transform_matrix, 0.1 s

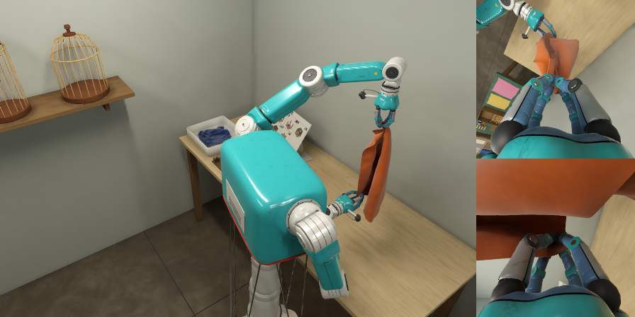R 446 24 297, 98 21 1, -15 69 -71, 1, tips 0 -9 124, 7 0 125, 0 6 124, -7 0 125. L 468 23 652, 0 -1 -100, -10 99 -1, 1, tips 0 4 124, 6 0 124, 0 -11 122, -11 0 121. Base. Camera -420 -893 1353, 26 76 -59, 94 -34 -2
right matrix: 0.154 -0.145 0.977 0.446 -0.695 0.687 0.212 0.024 -0.702 -0.712 0.005 0.297; gripper: 0.001; thumb: 0.000 -0.009 0.124; index: 0.007 0.000 0.125; middle: 0.000 0.006 0.124; ring: -0.007 0.000 0.125
left matrix: -0.995 -0.100 0.000 0.468 -0.100 0.995 -0.008 0.023 0.000 -0.008 -1.000 0.652; gripper: 0.001; thumb: 0.000 0.004 0.124; index: 0.006 0.000 0.124; middle: 0.000 -0.011 0.122; ring: -0.011 0.000 0.121
base: 0.000 0.000 0.000

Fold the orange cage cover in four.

right matrix: 0.155 -0.144 0.977 0.445 -0.695 0.687 0.212 0.023 -0.702 -0.712 0.006 0.316; gripper: 0.000; thumb: 0.000 0.015 0.107; index: -0.027 0.000 0.095; middle: 0.000 -0.029 0.096; ring: 0.027 0.000 0.096
left matrix: -0.995 -0.102 0.001 0.468 -0.102 0.995 -0.009 0.024 0.000 -0.009 -1.000 0.672; gripper: 0.000; thumb: 0.000 -0.020 0.106; index: -0.027 0.000 0.096; middle: 0.000 0.018 0.100; ring: 0.017 0.000 0.101
